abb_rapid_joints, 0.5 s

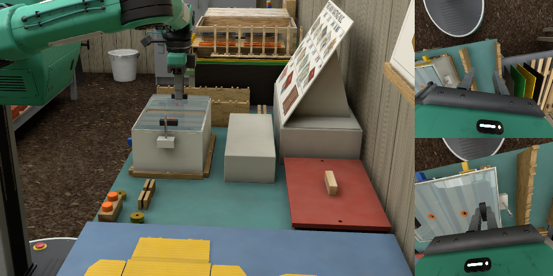R joints 106 18 -104 112 -79 76 -89, 461 5 921, 0 0 -100, 0 100 0, 13. L joints 124 57 -110 135 -70 84 -126, 390 227 1001, 0 0 -100, 34 94 0, 43. Torso joints 554. Base. Camera 652 -1400 1344, -8 93 -36, 100 8 0
T_ROB_R: MoveAbsJ [106.2,18.2,-104.4,112.2,-79.0,75.8,-89.1], vmax, fine, tool0;
T_ROB_R: g_MoveTo 13.2;
T_ROB_L: MoveAbsJ [124.4,57.1,-109.6,135.1,-70.2,84.3,-126.0], vmax, fine, tool0;
T_ROB_L: g_MoveTo 43.0;
Set_torso [553.9];
Set_base [0.0,0.0,0.0];

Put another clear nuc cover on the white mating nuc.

T_ROB_R: MoveAbsJ [105.4,18.0,-105.0,112.3,-80.0,75.2,-88.8], vmax, fine, tool0;
T_ROB_R: g_MoveTo 0.2;
Set_base [0.0,-0.1,0.0];
